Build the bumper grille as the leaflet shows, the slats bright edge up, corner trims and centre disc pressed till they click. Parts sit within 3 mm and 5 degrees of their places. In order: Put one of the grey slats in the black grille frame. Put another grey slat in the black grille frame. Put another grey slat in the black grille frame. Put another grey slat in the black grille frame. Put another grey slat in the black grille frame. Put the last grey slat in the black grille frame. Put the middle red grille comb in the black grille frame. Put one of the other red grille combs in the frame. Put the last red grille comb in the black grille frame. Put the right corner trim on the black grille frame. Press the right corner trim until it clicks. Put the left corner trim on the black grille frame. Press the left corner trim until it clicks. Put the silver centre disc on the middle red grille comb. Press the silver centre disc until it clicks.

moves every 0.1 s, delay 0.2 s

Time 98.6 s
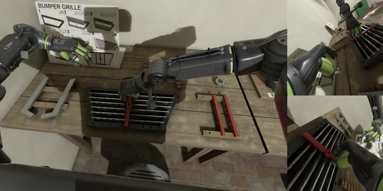C555 R482622330498598518400497503007t515535624i523558625m506557625r490543556l478542551e575543306 L428605370542591502409542493039t515480624i524426625m507426625r490460566l478461559e393565298 E506555

Rt500497500i500503500m500503500
Rt500495500i500505500m500505500
Rt500492500i500509500m500509500r500499502l501498502
Rt500494500i500507500m500507500r500498506l500499503
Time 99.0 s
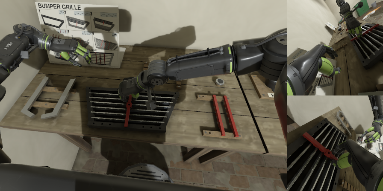C555 R482622330498598519400498502014t515532625i523561625m506560625r490543556l478542551e575543306 L428605370542591502409542493039t515480624i524426625m507426625r490460566l478461559e393565298 E506555

Rt500497500i500504500r500499504l501498506
hold
Rr500500502l500500503
Rl500500502
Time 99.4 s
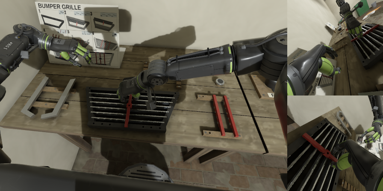C555 R482622330498598519400498502026t515526625i523568625m506567625r490541561l478540556e575543306 L428605370542591502409542493039t515480624i524426625m507426625r490460566l478461559e393565298 E506555

Rr500500502
Rr500500502
Rr500500502l501500501
Rr500500502
hold
R501494499r500499501
R501487499r500499501e500490499
R500479498
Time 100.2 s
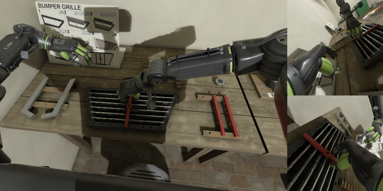C555 R482622330498598519400498502026t515526625i523568625m506567625r490541565l479539559e575542306 L428605370542591502409542493039t515480624i524426625m507426625r490460566l478461559e393565298 E506555

R501473497
R504469498
R511471497t500501500i500499500m500499500
R527482495500501500500e525491490
